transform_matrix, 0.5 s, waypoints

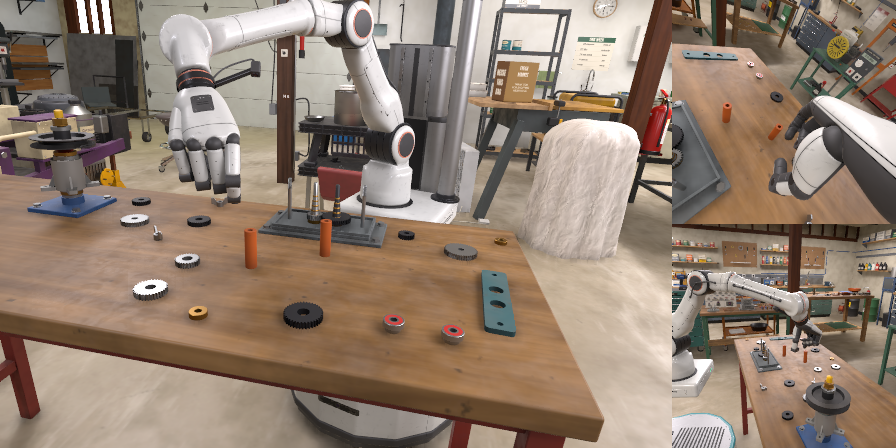R 690 -56 99, -11 10 -99, 71 71 -1, 23, tips 24 35 155, 24 98 157, 9 62 106, -14 57 94, -30 55 85. Base. Camera 1264 429 334, -84 -41 -35, -46 89 5
matrix: -0.697 0.709 -0.109 0.690 0.702 0.705 0.098 -0.056 0.146 -0.008 -0.989 0.099; gripper: 0.023; thumb: 0.024 0.035 0.155; index: 0.024 0.098 0.157; middle: 0.009 0.062 0.106; ring: -0.014 0.057 0.094; little: -0.030 0.055 0.085
base: 0.000 0.000 0.000

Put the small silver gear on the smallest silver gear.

matrix: -0.639 0.765 -0.087 0.760 0.757 0.645 0.107 -0.097 0.137 0.003 -0.991 0.044; gripper: 0.024; thumb: 0.023 0.034 0.155; index: 0.023 0.099 0.157; little: -0.030 0.056 0.085
